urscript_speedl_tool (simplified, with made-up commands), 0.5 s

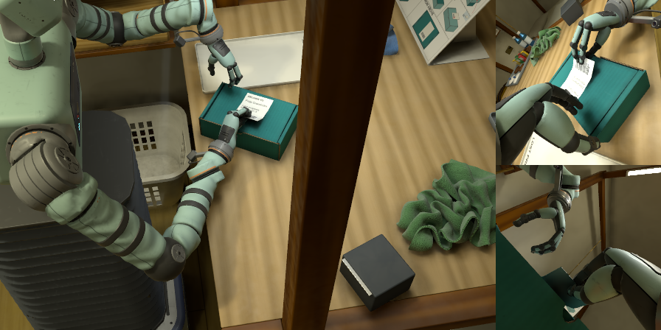R -23 1187 1072, 49 42 76, 17 -91 39, 0, tips 11 35 104, 15 42 105, 3 43 105. L -83 1170 1195, -11 99 8, -82 -14 55, 48, tips 13 -9 104, 18 -70 106, 4 -70 105. Base. Camera 2082, -1 79 61, 100 1 0

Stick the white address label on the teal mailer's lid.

right: speedl(in_tool([-0.001, -0.001, 0.000, 0.00, 0.00, 0.00]), a=5)
right: rq_move(255)
right: set_thumb([0.000, 0.000, 0.000])
right: set_index([0.000, 0.000, 0.000])
right: set_middle([0.000, 0.000, 0.000])
left: speedl(in_tool([-0.008, -0.053, -0.003, 0.10, 0.01, -0.09]), a=5)
left: rq_move(103)
left: set_thumb([0.000, 0.000, 0.000])
left: set_index([0.000, 0.000, 0.000])
left: set_middle([0.000, 0.000, 0.000])
set_base([0.000, 0.000, 0.000])
